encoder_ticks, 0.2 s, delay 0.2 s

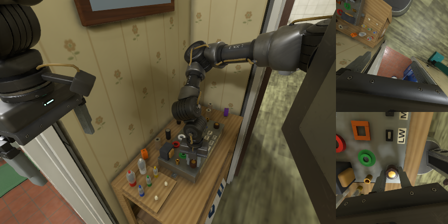R joints 76 36 -121 118 -60 -28 80, 359 -254 72, 0 0 -100, -100 3 0, 33. L joints 121 3 -111 78 -78 34 163, 559 63 453, 0 0 -100, 0 100 0, 110. Torso joints 875. Base. Camera 308 203 671, 26 -78 -58, -96 -28 -6
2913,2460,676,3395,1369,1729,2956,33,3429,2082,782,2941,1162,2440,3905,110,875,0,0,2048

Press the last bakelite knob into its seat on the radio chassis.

2901,2459,676,3378,1380,1727,2939,0,3428,2079,780,2934,1162,2443,3901,110,875,0,0,2048
